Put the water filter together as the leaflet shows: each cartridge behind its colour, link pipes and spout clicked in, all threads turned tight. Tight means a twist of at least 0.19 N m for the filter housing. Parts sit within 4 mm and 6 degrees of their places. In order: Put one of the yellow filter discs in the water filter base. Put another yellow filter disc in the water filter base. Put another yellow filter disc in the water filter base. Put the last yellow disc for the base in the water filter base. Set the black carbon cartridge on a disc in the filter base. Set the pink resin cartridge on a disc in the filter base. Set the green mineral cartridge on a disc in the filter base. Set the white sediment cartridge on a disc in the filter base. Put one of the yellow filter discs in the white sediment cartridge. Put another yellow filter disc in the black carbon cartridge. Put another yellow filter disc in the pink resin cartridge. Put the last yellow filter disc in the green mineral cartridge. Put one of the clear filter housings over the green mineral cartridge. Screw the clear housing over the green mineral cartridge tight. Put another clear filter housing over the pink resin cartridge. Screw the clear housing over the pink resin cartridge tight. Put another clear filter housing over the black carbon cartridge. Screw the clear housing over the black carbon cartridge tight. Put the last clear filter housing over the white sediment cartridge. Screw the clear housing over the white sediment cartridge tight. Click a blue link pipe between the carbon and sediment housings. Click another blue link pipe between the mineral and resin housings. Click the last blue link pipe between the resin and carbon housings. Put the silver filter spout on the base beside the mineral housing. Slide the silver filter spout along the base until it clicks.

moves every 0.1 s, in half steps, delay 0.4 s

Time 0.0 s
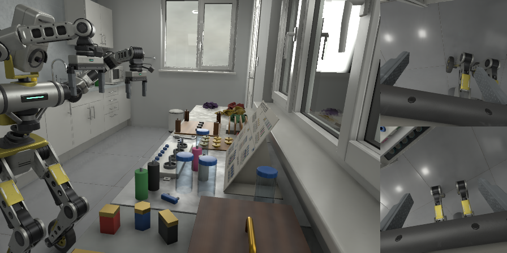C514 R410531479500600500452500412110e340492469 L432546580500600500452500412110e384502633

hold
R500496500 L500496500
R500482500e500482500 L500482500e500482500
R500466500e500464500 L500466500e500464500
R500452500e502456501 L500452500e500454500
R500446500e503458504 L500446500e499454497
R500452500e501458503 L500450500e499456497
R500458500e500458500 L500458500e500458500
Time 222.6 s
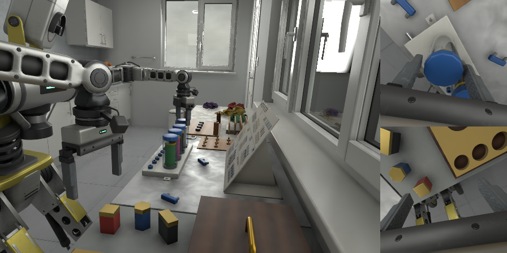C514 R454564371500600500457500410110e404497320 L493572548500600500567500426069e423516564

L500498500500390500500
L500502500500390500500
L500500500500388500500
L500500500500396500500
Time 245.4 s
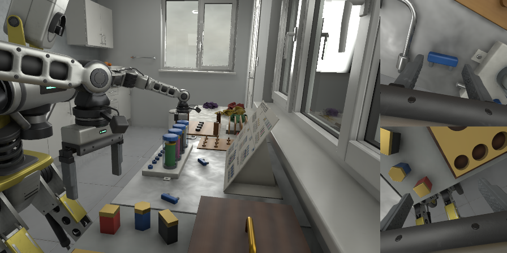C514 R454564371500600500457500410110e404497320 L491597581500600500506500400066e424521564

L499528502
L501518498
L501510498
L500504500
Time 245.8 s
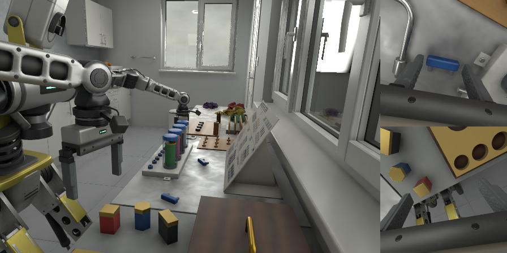C514 R454564371500600500457500410110e404497320 L491603581500600500505500400066e426522563

hold
L500500500498500499460
L500500500498500499460
L500500500500500500460
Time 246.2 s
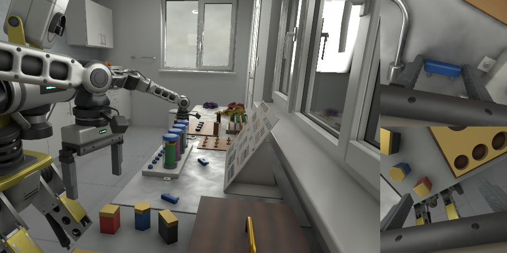C514 R454564371500600500457500410110e404497320 L491606581500600500505500400066e427523563

L500500500500500500490
L500500500500500500490
L500500500500500500490
hold
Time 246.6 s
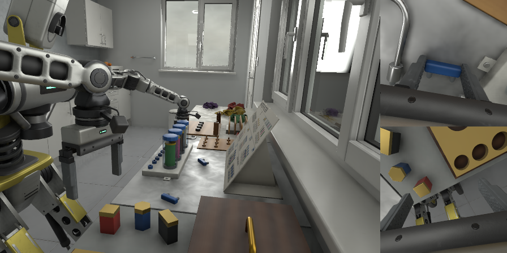C514 R454564371500600500457500410110e404497320 L491606581500600500505500400057e427523563

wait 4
Le496506500
Le495516502
hold
Le493514501
Le490516502
Le495518502
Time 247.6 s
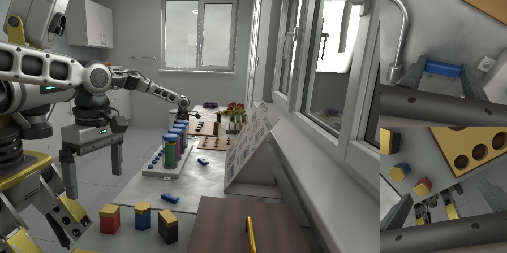C514 R454564371500600500457500410110e404497320 L491606581500600499505499400057e427524563

Le493518501
hold
Le496514500
Le496520500
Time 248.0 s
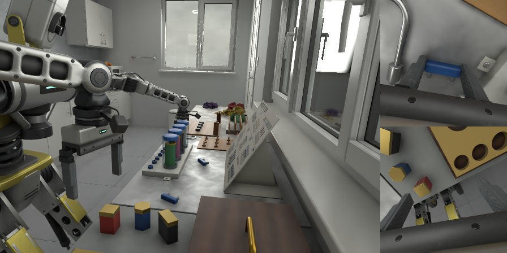C514 R454564371500600500457500410110e404497320 L491606581500600500505500400057e425527563

hold
Le494518499
Le492522498
Le495522497
